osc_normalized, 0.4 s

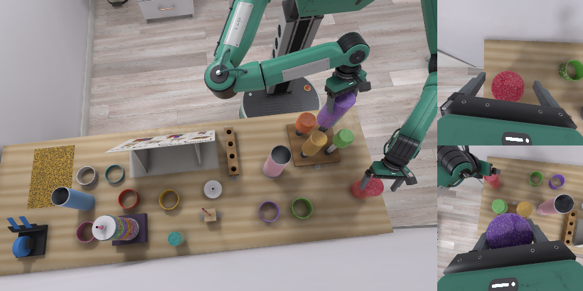R 492 -45 1163, 36 12 -93, 32 -95 0, 73. L 749 130 928, 48 -9 -87, -17 -99 1, 108. Base. Camera 871 -460 1975, -33 -1 -95, 10 99 -4

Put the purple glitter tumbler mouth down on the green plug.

[0.203, 0.216, -0.010, 0.000, 0.000, 0.000, -0.21, -0.001, -0.002, 0.001, 0.000, 0.000, 0.000, -0.96, 0.000, 0.000, 0.000]
